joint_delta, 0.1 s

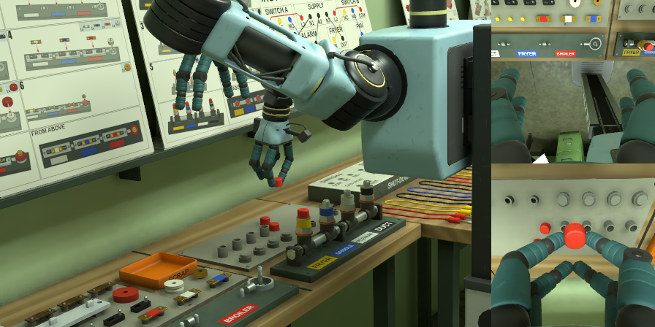R joints 74 41 -79 103 70 -88 -30, 497 -141 151, 16 0 -99, -1 100 0, 18, tips 19 -15 130, 19 19 131, -19 7 128, -19 -8 128. L joints 142 56 -110 118 -54 98 -30, 359 202 388, 0 0 -100, 0 -100 0, 112, tips 19 66 131, 19 -66 131, -19 -66 131, -19 66 131. Torso joints 737. Base. Camera -544 1279 597, 60 -77 -23, -79 -60 -5

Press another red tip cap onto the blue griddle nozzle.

R474572501661499480587486t500506498i500490497m500499500r500501499 L500499500500499500500500 B500500500
